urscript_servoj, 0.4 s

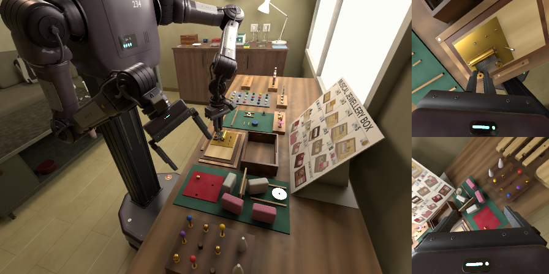R joints -15 5 -9 138 9 -88 28, 439 -182 230, 56 7 -82, -36 -88 -32, 110. L joints 76 47 -114 115 -62 -23 -50, 336 180 48, 0 0 -100, -42 -91 0, 14. Torso joints 780. Base. Camera 674 -490 550, -42 69 -59, 87 49 -5
servoj([-0.2687, 0.0808, -0.1630, 2.4152, 0.1637, -1.5341, 0.4974]) # right
rq_move(0) # right
servoj([1.3273, 0.8184, -1.9942, 2.0011, -1.0757, -0.3973, -0.8814]) # left
rq_move(223) # left
set_torso([0.780])
set_base([0.000, 0.000, 0.0000])

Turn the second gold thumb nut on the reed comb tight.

servoj([-0.2696, 0.0800, -0.1628, 2.4141, 0.1637, -1.5319, 0.4967]) # right
servoj([1.4299, 0.7803, -2.1230, 2.0067, -1.0014, -0.3557, -1.7254]) # left
rq_move(235) # left
set_base([0.000, 0.000, -0.0001])
